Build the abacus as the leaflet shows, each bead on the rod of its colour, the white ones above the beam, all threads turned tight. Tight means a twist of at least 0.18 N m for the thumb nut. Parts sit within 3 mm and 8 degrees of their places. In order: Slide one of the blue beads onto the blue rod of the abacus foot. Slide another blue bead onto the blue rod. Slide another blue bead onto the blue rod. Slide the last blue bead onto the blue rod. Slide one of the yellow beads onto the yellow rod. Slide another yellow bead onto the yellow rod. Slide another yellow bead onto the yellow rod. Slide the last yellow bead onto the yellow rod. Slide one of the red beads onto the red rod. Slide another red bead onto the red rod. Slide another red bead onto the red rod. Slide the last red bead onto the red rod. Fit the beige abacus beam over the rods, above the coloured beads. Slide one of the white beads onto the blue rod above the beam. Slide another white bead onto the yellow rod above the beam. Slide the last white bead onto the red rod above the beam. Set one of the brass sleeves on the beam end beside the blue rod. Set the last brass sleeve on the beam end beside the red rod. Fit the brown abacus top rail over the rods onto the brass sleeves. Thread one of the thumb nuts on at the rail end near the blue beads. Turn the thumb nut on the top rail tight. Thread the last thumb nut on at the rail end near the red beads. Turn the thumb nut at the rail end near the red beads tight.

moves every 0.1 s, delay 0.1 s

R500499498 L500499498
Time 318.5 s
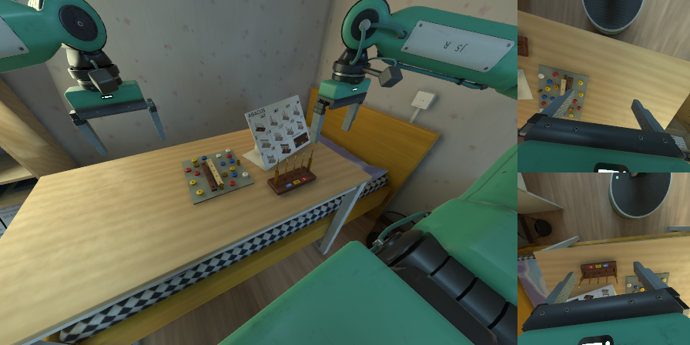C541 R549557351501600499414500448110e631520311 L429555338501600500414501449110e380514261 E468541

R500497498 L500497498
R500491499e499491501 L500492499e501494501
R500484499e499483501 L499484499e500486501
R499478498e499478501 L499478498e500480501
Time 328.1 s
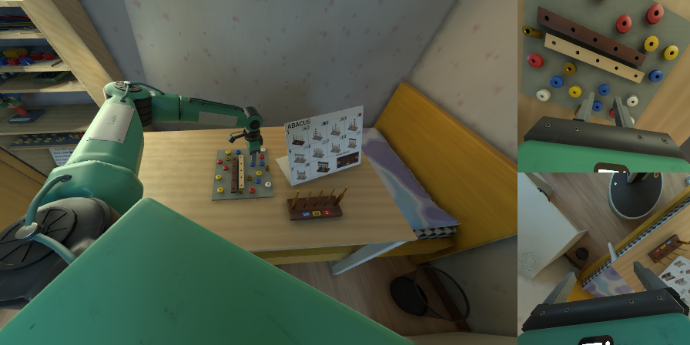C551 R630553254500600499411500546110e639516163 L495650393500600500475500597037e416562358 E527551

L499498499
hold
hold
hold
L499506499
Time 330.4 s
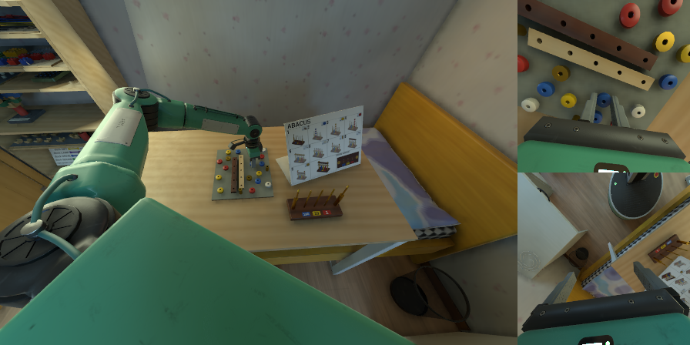C551 R630553254500600499411500546110e639516163 L494659393500600500475500597026e418566359 E527551

L505458491500501500500
L513459481500502500500e500481501
L522466470499502500500e507483503
L528471465499503500500e513487504
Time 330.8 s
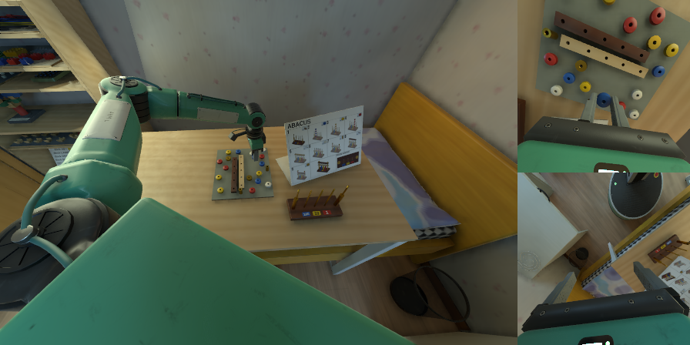C551 R630553254500600499411500546110e639516163 L499642388500600500476500597026e416559359 E527551

L530474464500504500500e516490505
L529474464500504500500e518488505
L529473464500503500500
L529471466500503500500
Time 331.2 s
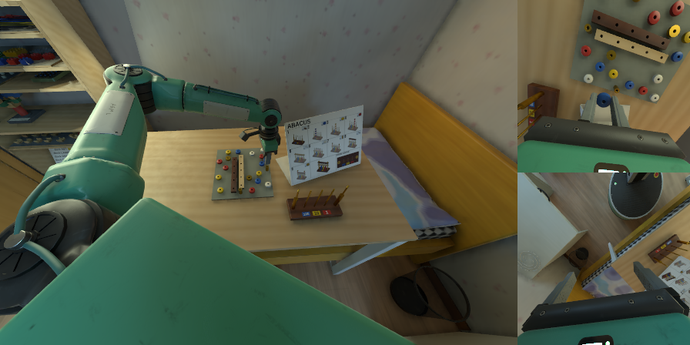C551 R630552254500600499411500546110e639516163 L512630372500600500482500598026e422553360 E527551

L530470467499504500500
L531473466499504500500
L533477466500503500500e534487504
L534484464500503499500e538489503
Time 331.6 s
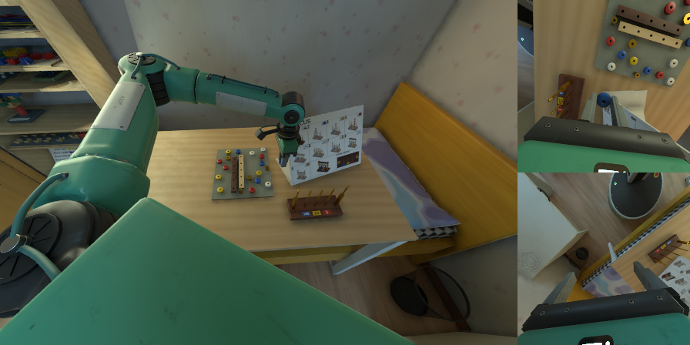C551 R630552254500600499411500546110e639516163 L526618357499600500487500599026e433548362 E527551

L534489462500504499500e539494502
L532494462500503500500e539497501
L529498466500502500500e539499499
L524503472e533502498
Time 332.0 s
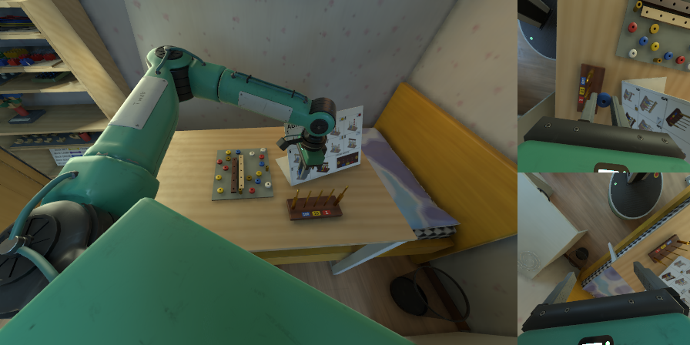C551 R630553254500600499411500546110e639517163 L540615341499600500492499600026e450545363 E527551

L517507479499501499500e524505498
L509508487
L504507493
hold
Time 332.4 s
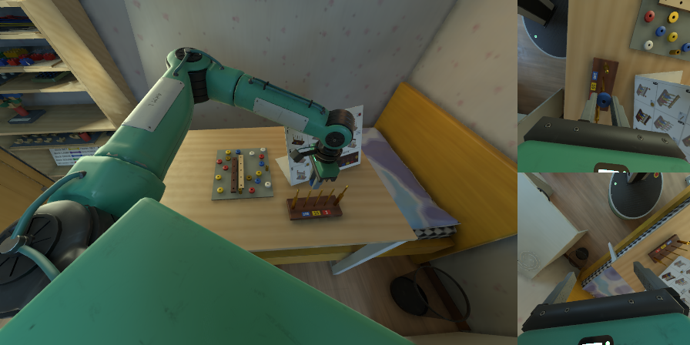C551 R630553254500600499411500546110e638516163 L547618333500600500493500600026e461545362 E527551

hold
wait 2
L498500500
hold
hold
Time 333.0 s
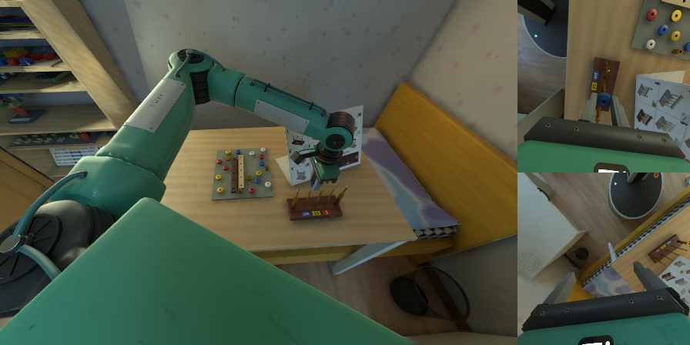C551 R630553254500600499411500546110e639516163 L548619333500600500493500600026e461546362 E527551

L498499500
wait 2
L499504500
L499509500
L498512500
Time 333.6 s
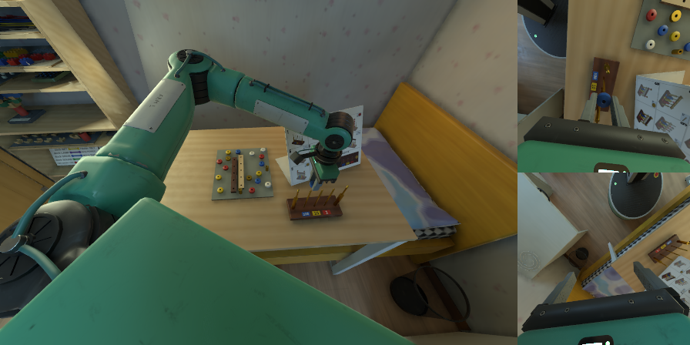C551 R630553254500600499411500546110e639516163 L547619333500600500493500600026e461547362 E527551

L498512500
L498512500
L499511500
L499509500
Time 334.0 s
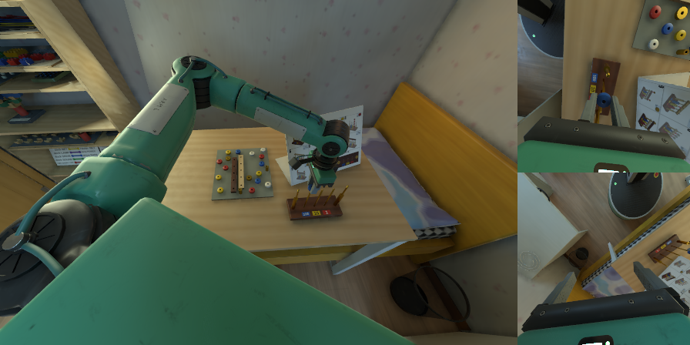C551 R630553254500600499411500546110e639516163 L547625333500600500493500600026e462550362 E527551

L499507499
L499511499
L498518500
L498524500e504512500
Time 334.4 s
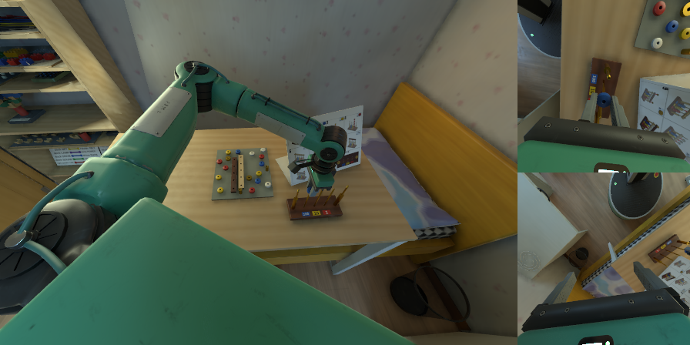C551 R630553254500600499411500546110e639516163 L547630333500600500493500600025e462553363 E527551

L498527499e506513499
L499528499
L499527500
L498520500
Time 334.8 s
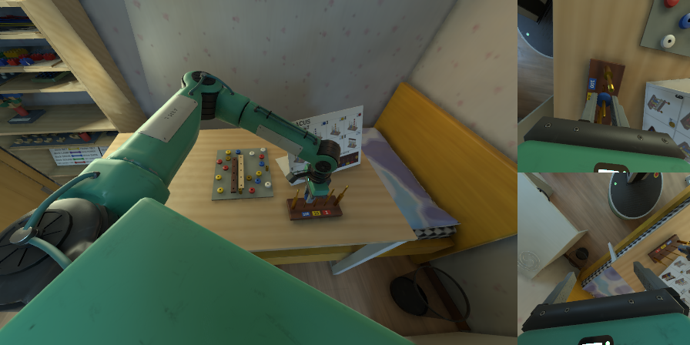C551 R630553254500600499411500546110e639516163 L547641333500600500493500600025e464559362 E527551

L498513499
L499506499
hold
hold
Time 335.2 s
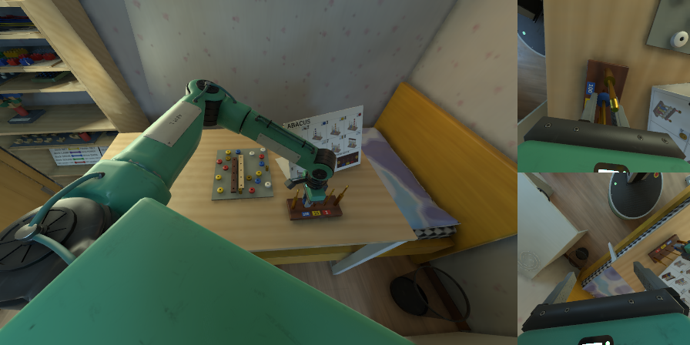C551 R630553254500600499411500546110e639516163 L547648333500600500493500600025e464563362 E527551

hold
L499499500500500500512
hold
hold
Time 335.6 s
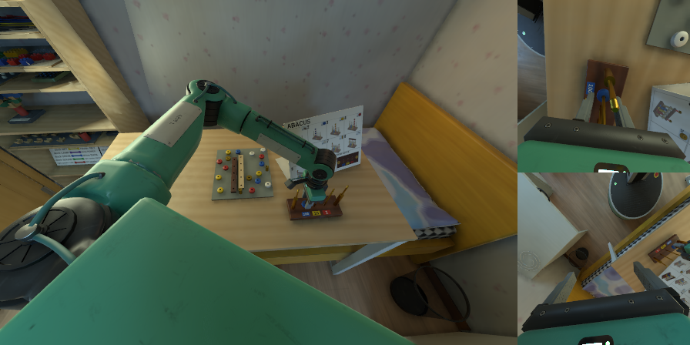C551 R630553254500600499411500546110e639516163 L547648333500600500493500600037e465563362 E527551

hold
L498495499
L498487499
L499474500
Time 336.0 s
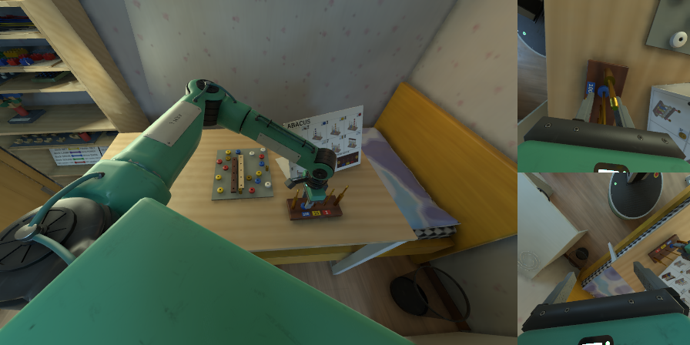C551 R630553254500600499411500546110e639516163 L547647333500600500493500600037e464563362 E527551

Re500498502 L499460500e497476501
L498452501e494470501
L497448503
L490457512
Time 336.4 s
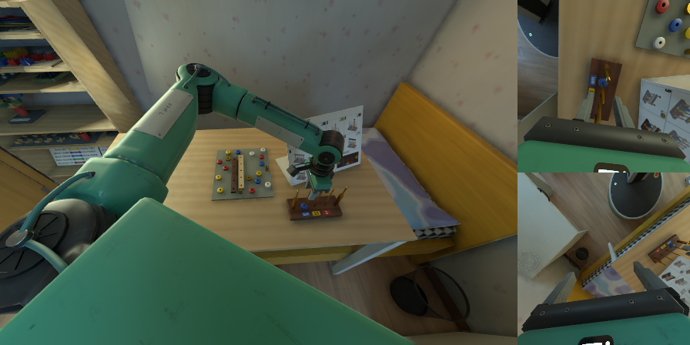C551 R630553254500600499411500546110e639516163 L547630334500600500493500600037e462553363 E527551

L479473527500501500500
L470489538
L465499541500502500500e460500501
L462505538e460502499
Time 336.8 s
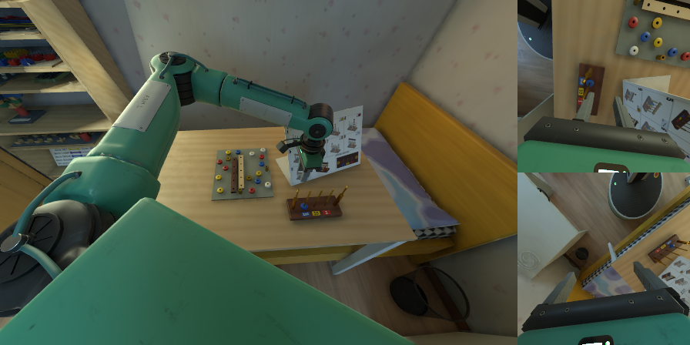C551 R630553254500600499411500546110e639516163 L538620346500600500494500600037e450548363 E527551

L460509533500502501500e462503497
L458513528500503501500
L456517525
L458522525501502500500
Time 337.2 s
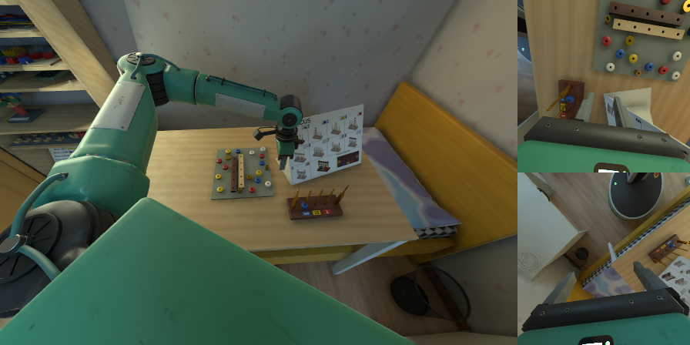C551 R630552254500600499411500546110e638516163 L520623361500600499498501600037e432548362 E527551

L465526529501503500500
L476528535500503500500e486511497
L488529540500502500500e502511501
L496529541e512513502
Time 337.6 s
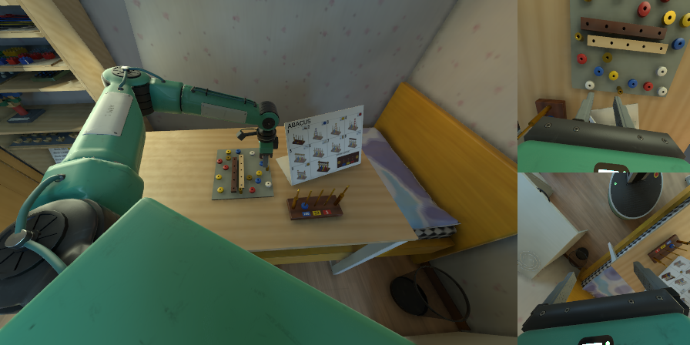C551 R630552254500600499411500546110e639516163 L508636375500600500502500600037e420554360 E527551

L500528538500502500500
L500524532
L496521524
L495516515
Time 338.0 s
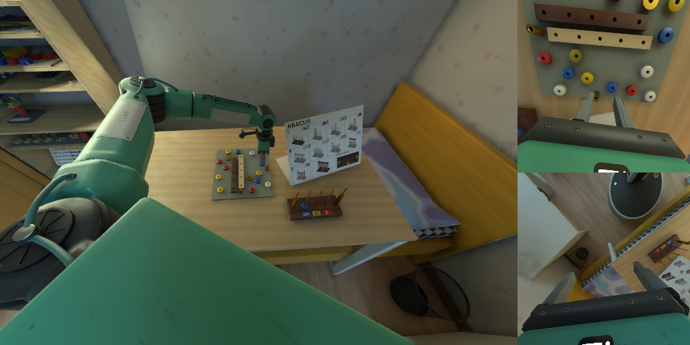C551 R630553254500600499411500546110e639516163 L507648391500600499504501600037e425560361 E527551

L495511508
L497506504501500500500
hold
hold
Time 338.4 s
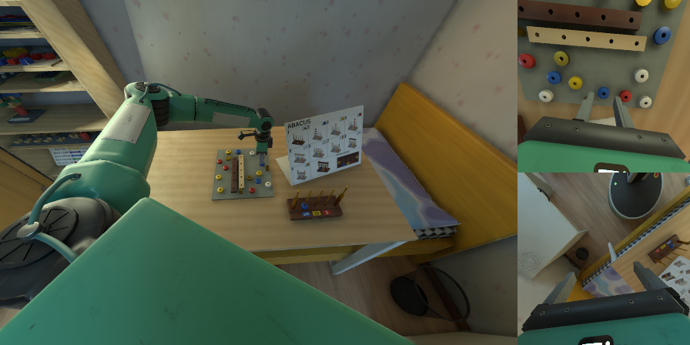C551 R630553254500600499411500546110e639516163 L506652394500600500504500600037e426564361 E527551

hold
hold
L499499499
L500499499
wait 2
L499499499
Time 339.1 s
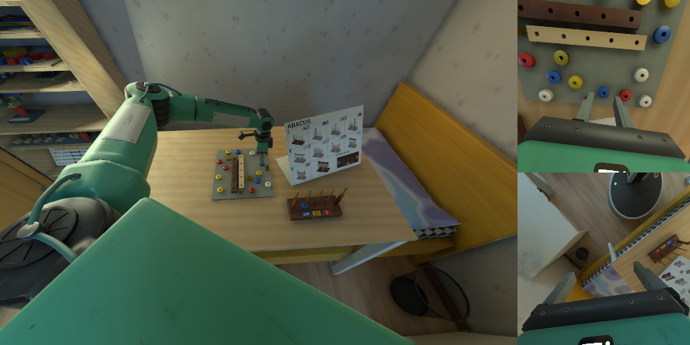C551 R630553254500600499411500546110e639516163 L506652394500600500504500600037e426563361 E527551

hold
L499500499
L499504499
L499510499
L499515500
L499516500
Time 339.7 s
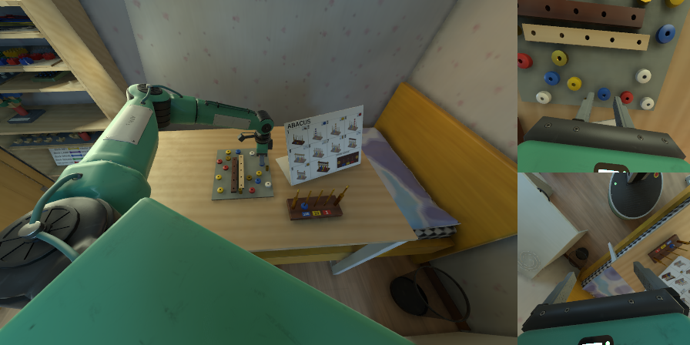C551 R630553254500600499411500546110e639516163 L506656394500600500504500600037e426565361 E527551

L499513499e507506501
L499508499e506503501
L500503499
L499501499
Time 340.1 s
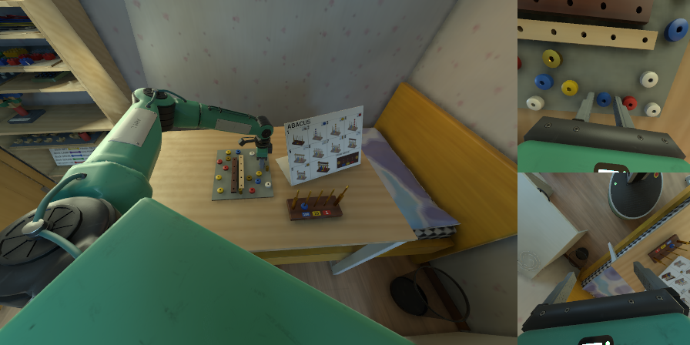C551 R630553254500600499411500546110e639516163 L506661394500600500504500600037e428568361 E527551

hold
L499500499500500500463
hold
hold
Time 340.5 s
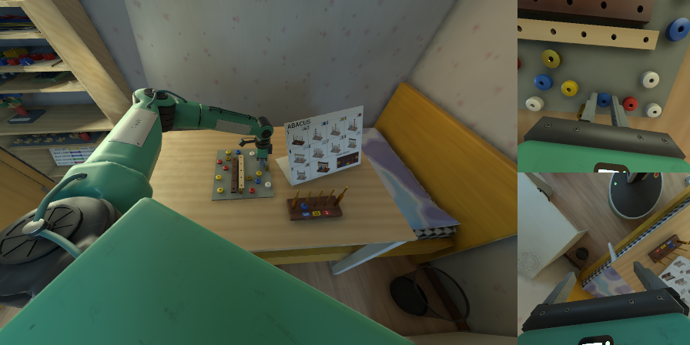C551 R630553254500600499411500546110e639516163 L506661394500600500504500600025e428568361 E527551

hold
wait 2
L499492500
L499482499
L499468496
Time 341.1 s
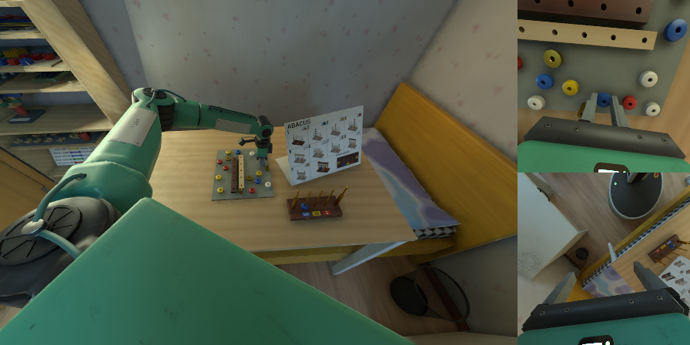C551 R630553254500600499411500546110e639516163 L506659394500600500504500600025e428567361 E527551

L498458491e489479499
L497458479500499500500e487479498
L497465465500498500500e485482497
L501470458499498500500
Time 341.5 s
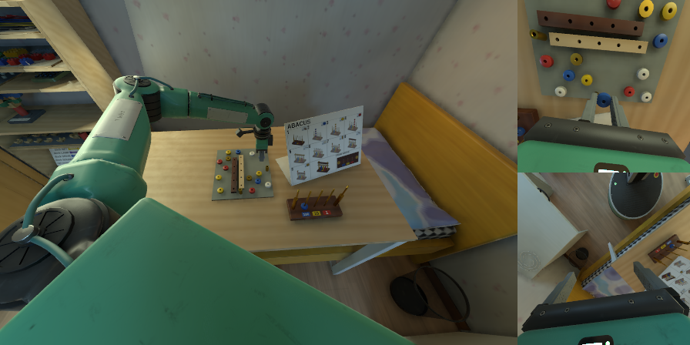C551 R630553254500600499411500546110e639517163 L505643388500600501503499600025e422560360 E527551

L506472457499498500500
L515472459500497500500
L524473462500497500500
L533475468499498500500e529487507
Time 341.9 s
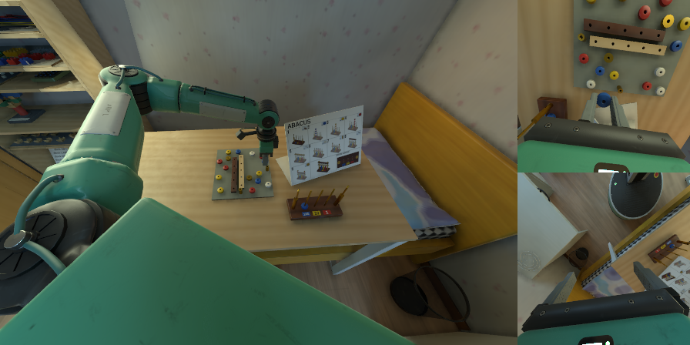C551 R630553254500600499411500546110e639516163 L510630370500600501499499600025e419553360 E527551

L538477473499498500500e538488508
L540481474500498500500e539491507
L540485471500498500500e542493505
L538489468500497500500e543495503
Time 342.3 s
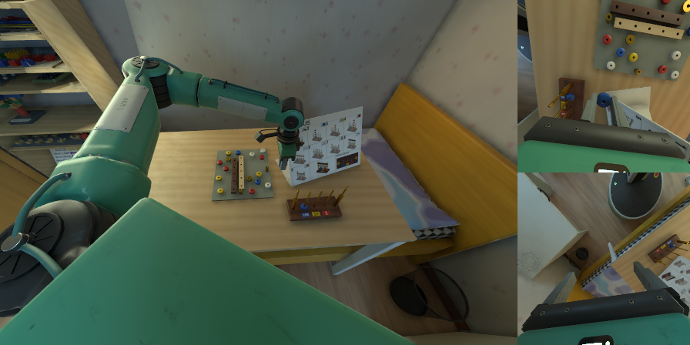C551 R630554254500600499411500546110e639516163 L526622357500600500496500600025e434549363 E527551

L535491464e542495501
L531494463500498499500
L526498465
L520503471
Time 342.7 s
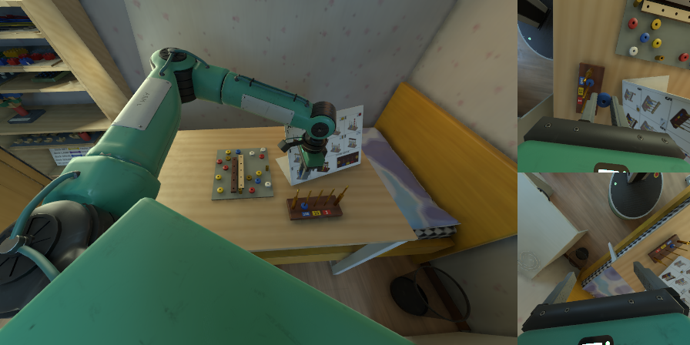C551 R630553254500600499411500546110e639516163 L541618342500600500492500600025e451546363 E527551

L514508478
L507509487
L502507493
L500503497
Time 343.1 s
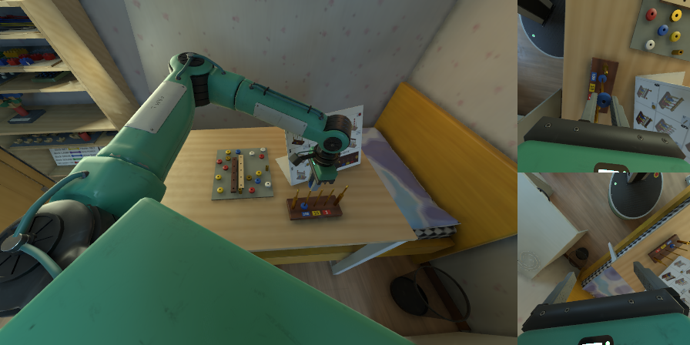C551 R630553254500600499411500546110e638516163 L547621334500600500492500600025e461548362 E527551

L499500499500499500500
hold
hold
hold
hold
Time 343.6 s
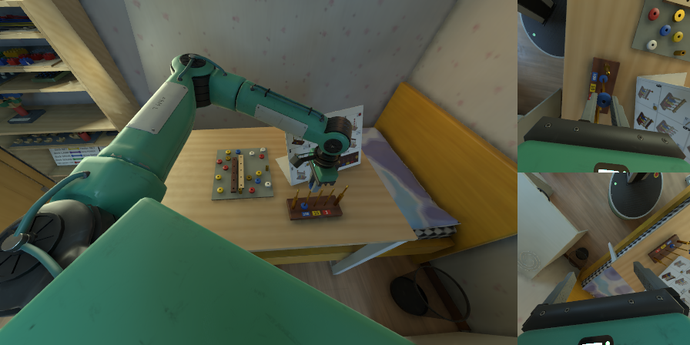C551 R630553254500600499411500546110e639516163 L547622333500600500491500600025e462548362 E527551

L498500500
hold
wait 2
L498504499
L498510499e502503500
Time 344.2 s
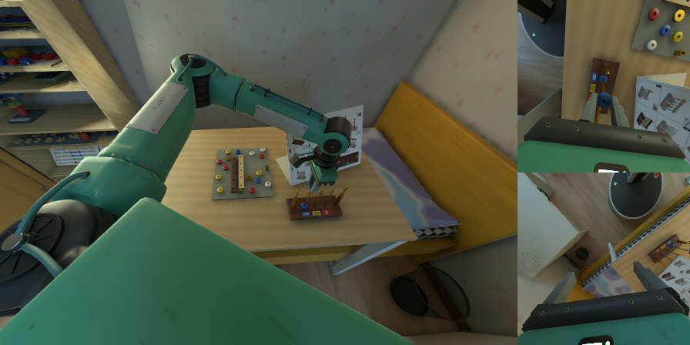C551 R630553254500600499411500546110e639516163 L547622333500600500491500600025e462548362 E527551

L498512500
L499510500
L499511499
L499513499
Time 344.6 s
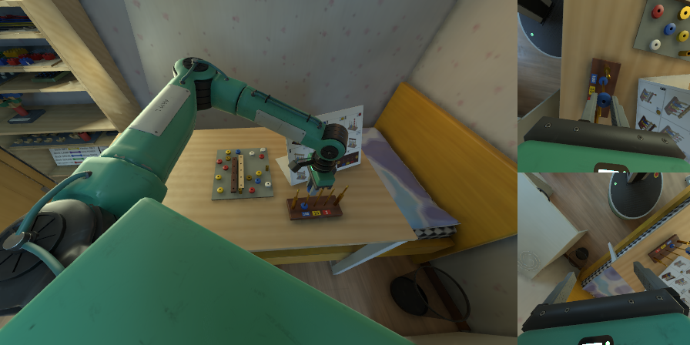C551 R630553254500600499411500546110e639516163 L547627333500600500491500600025e462550362 E527551

L498521500
L498529500
L498533500
L498531499e505516499
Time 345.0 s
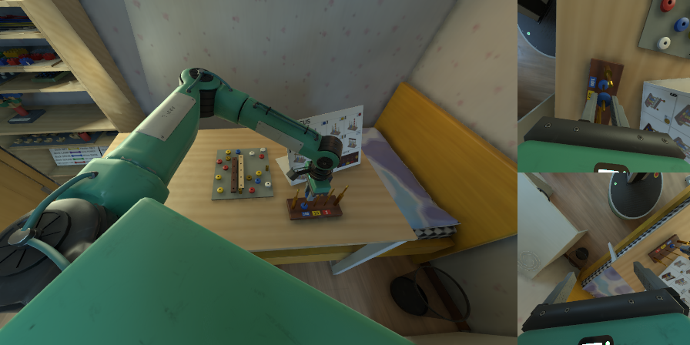C551 R630553254500600499411500546110e638516163 L547638333500600500491500600025e463556363 E527551

L498524499e504512499
L499516499e504509499
L499508499
hold
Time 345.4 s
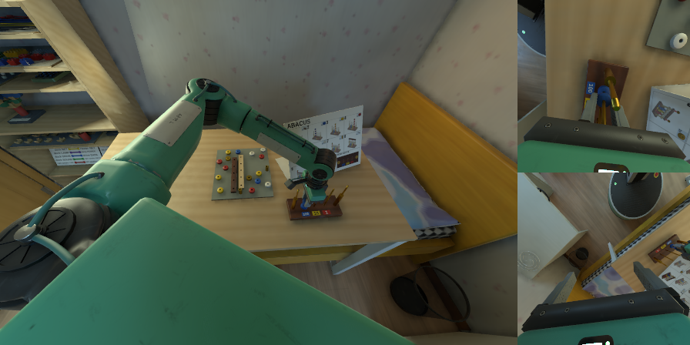C551 R630553254500600499411500546110e639516163 L547648333500600500491500600025e465562362 E527551

L498499500
hold
L499499500500500500512
hold
hold
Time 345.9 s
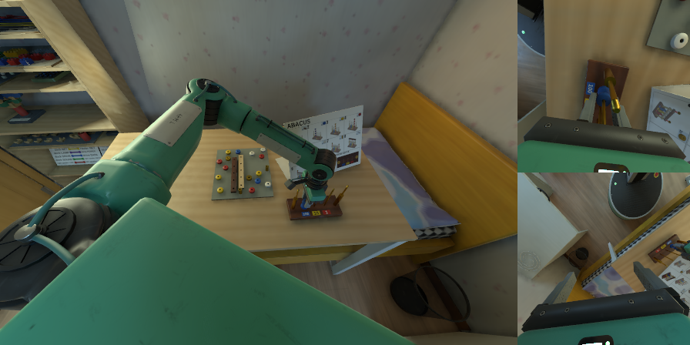C551 R630553254500600499411500546110e638516163 L547648333500600500491500600037e465562362 E527551

hold
L499498499
L499491499
L498481500
L498465500
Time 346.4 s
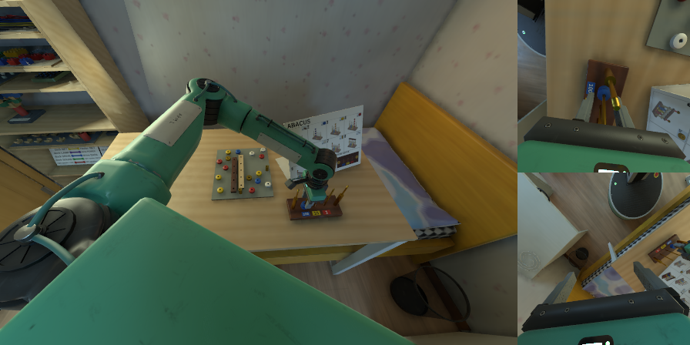C551 R630553254500600499411500546110e638516163 L547647333500600500491500600037e465561362 E527551

L498453500e494473501
L496447502e490470501
L491450505500501500500e484473501
L480466514500506500500e476484501
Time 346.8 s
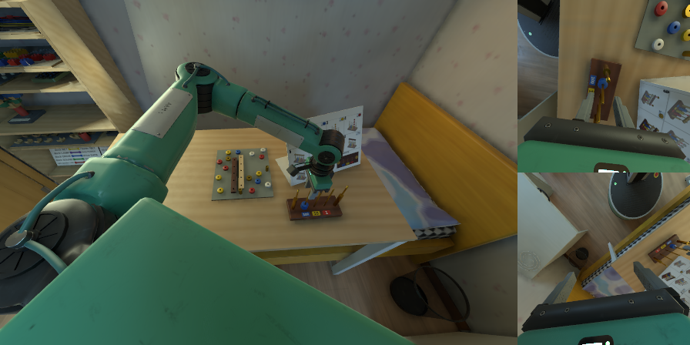C551 R630553254500600499411500546110e639516163 L546629334500600500491500600037e461551363 E527551

L470484522500511500500e464492502
L466498524499515500500e464500501
L467504522499517500500e465503500
L468508521500518500500
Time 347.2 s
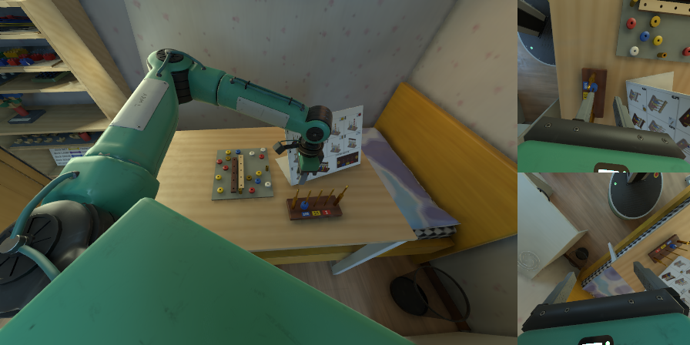C551 R630553254500600499411500546110e639516163 L536619342500600500506500600037e447546363 E527551

L470511521500519501500
L471515520500519501500
L472518519500519500500
L473521518500518500500
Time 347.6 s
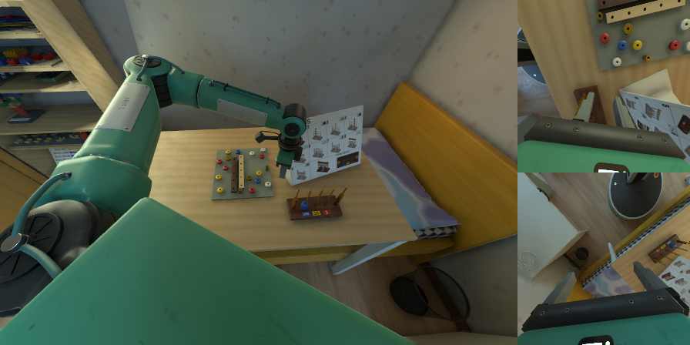C551 R630553254500600499411500546110e639516163 L523624351500600500534501594037e433549363 E527551

L475523517501518500500e479508496
L477525515500519500500e483508497
L479526514500519500500
L479529514500518500500
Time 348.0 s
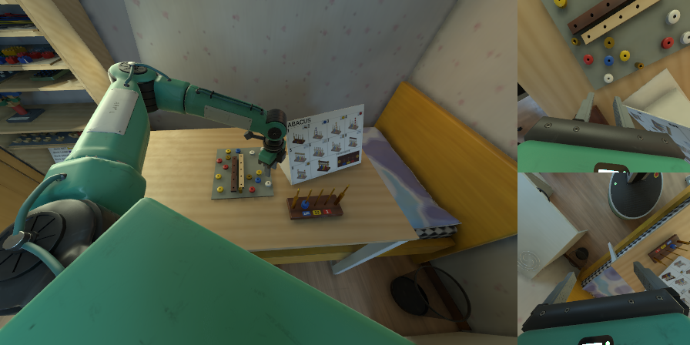C551 R630552254500600499411500546110e639516163 L512634359500600499559501580037e424553361 E527551

L479531513500516500500
L481526513501511499500
L483522511501506500500
L489515507
